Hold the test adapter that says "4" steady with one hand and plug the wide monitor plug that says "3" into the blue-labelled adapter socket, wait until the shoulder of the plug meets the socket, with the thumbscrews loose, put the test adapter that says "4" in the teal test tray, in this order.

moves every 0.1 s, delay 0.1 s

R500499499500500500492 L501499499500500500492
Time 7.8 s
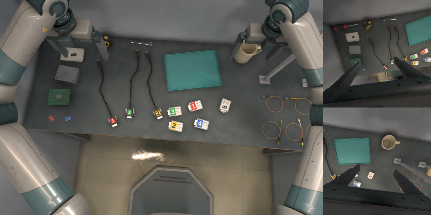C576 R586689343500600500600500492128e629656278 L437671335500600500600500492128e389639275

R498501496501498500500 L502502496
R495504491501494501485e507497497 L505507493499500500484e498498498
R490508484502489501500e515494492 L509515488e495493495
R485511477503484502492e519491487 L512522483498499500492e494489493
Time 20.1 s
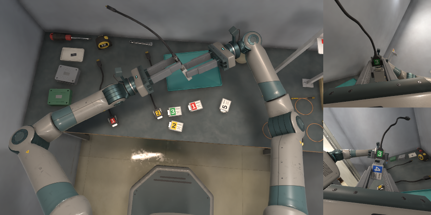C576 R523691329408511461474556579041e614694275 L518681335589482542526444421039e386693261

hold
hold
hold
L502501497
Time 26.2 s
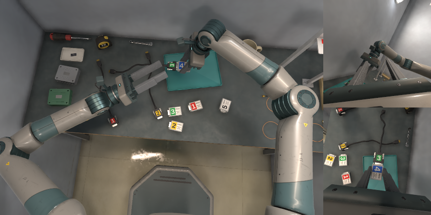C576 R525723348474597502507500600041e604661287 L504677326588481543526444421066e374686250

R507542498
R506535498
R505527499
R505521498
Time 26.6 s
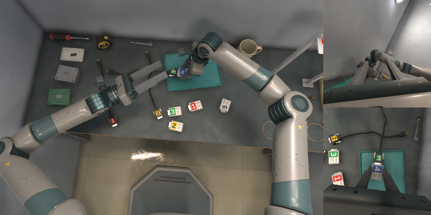C576 R528738347474597502507500600041e606670286 L504677326588481543526444421066e374686250

R504513499
R503508499
R502504499
hold
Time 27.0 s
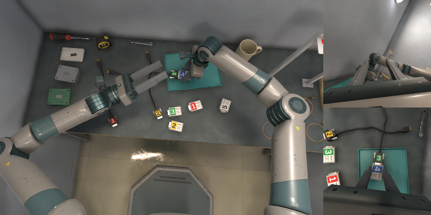C576 R528743347474597502507500600041e606674285 L504677326588481543526444421066e374686250

hold
R501501499500500500527
hold
hold
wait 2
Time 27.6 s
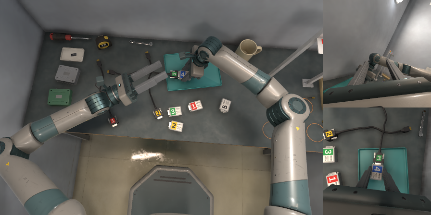C576 R529744347474597502507500600058e606674285 L504677326588481543526444421066e374686250

hold
hold
hold
R501492499
R501482499
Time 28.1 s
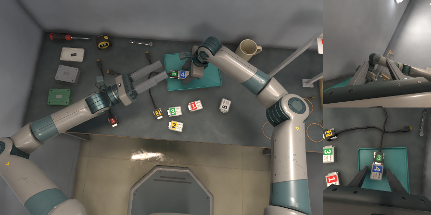C576 R529744347474597502507500600068e606674285 L504676326588481543526444421066e374686250

R501466497e503481503
R501452493e506473503
R501446488e509470502
R500449483
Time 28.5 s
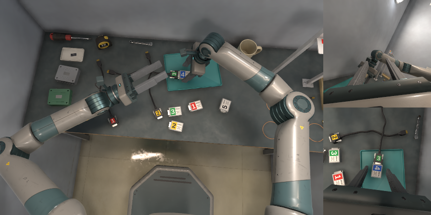C576 R529734347474597503507499600068e608669285 L504677326588481543526444421066e374686250

R500459481
R500469484
R500480488
hold
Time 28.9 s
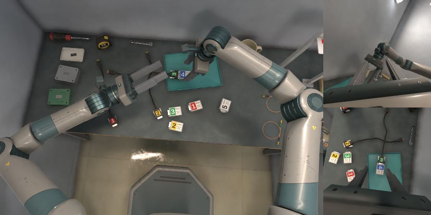C576 R529719341474597503507499600068e612661285 L504676326588481543526444421066e374686250

hold
R501498498
hold
hold
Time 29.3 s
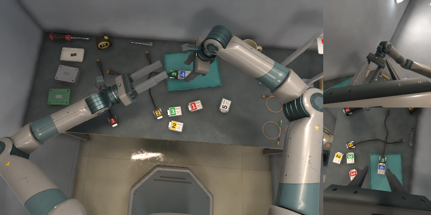C576 R529716340474597502507500600068e612660285 L504677326588481543526444421066e374686250

R501499499
hold
hold
hold
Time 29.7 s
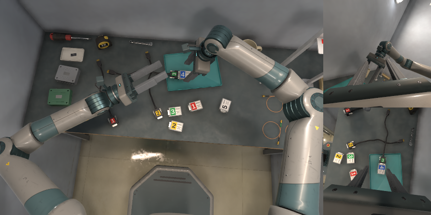C576 R529716340474597502507500600068e613660285 L504677326588481543526444421066e374686250

hold
hold
hold
hold
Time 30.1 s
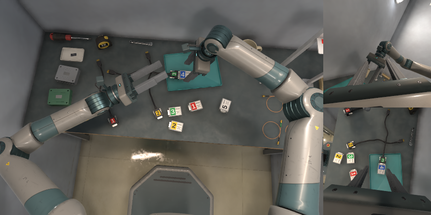C576 R529716340474597502507500600068e613660285 L504677326588481543526444421066e374686250

hold
hold
hold
R502499499
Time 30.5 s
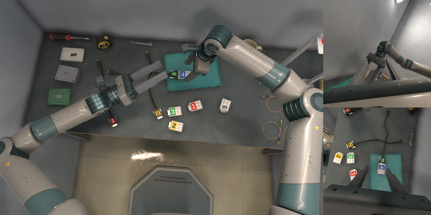C576 R529716340474597502507500600068e613660285 L504677326588481543526444421066e374686250

hold
hold
hold
hold
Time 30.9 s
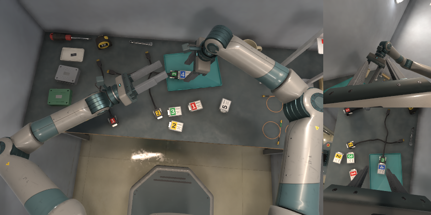C576 R529716340474597502507500600068e613660285 L504677326588481543526444421066e374686250

done
